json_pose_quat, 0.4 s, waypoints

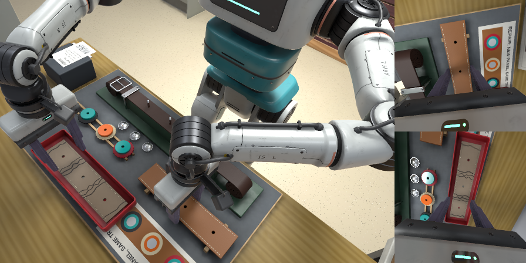R 632 -108 69, 0 0 -100, 100 3 0, 63. L 526 170 27, 0 0 -100, 100 -3 0, 60. Base. Camera 703 304 602, -50 -35 -79, -65 76 7
{"right": {"position": [0.632, -0.108, 0.069], "rotation": [0.001, -0.697, -0.717, -0.002], "gripper": 0.063}, "left": {"position": [0.526, 0.170, 0.027], "rotation": [0.001, 0.719, 0.695, 0.001], "gripper": 0.060}, "base": [0.000, 0.000, 0.000]}

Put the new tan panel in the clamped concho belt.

{"right": {"position": [0.609, -0.128, 0.078], "rotation": [-0.001, -0.592, -0.806, -0.002], "gripper": 0.060}, "left": {"position": [0.526, 0.170, 0.035], "gripper": 0.054}}
